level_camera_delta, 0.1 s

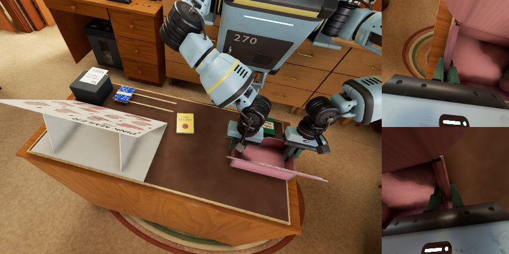R 215 588 340, 1 100 0, -97 1 24, 24. L 403 582 301, -7 96 -26, -97 0 24, 9. Base. Camera 625, 6 81 59, 100 -7 0

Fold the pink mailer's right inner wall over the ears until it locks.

R494502501500500501490 L500505500500500500498 B500500500
